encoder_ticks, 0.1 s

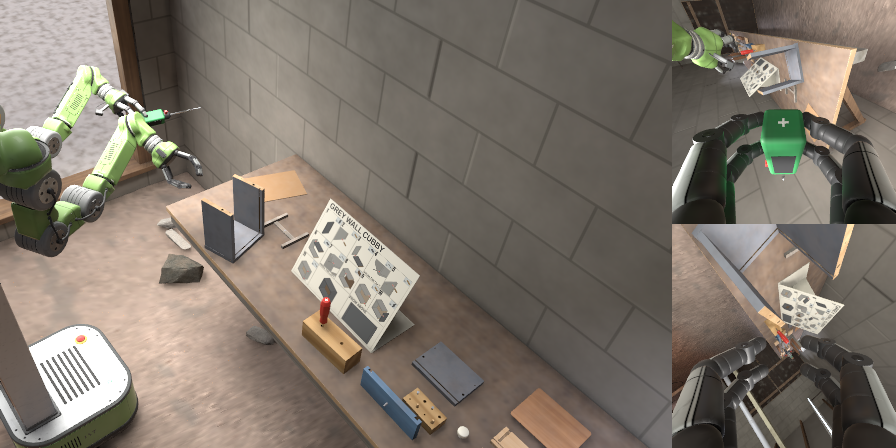R joints -29 -5 77 44 -14 -139 77, 552 -184 1104, 32 -82 -47, 80 -4 60, 38, tips 18 -27 146, 18 27 147, -18 27 147, -18 -27 146. L joints 30 16 41 60 127 -140 -31, 589 225 1088, 30 -87 -39, 14 45 -88, 35, tips 19 24 146, 18 -27 145, -18 -26 145, -18 25 146. Torso joints 723. Base. Camera -189 -1561 2340, 53 51 -67, 74 -66 8
1714,1989,2922,2552,1894,464,2922,38,18,-27,146,18,27,147,-18,27,147,-18,-27,146,2385,2225,2515,2730,3492,455,1699,35,19,24,146,18,-27,145,-18,-26,145,-18,25,146,723,0,0,2048

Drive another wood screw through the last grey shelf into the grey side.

1678,2044,2844,2464,1875,430,2923,38,18,-28,146,18,27,147,-18,27,147,-18,-27,146,2362,2252,2481,2712,3520,304,1535,20,20,-13,127,16,23,116,-20,25,112,-20,-24,117,723,0,0,2048
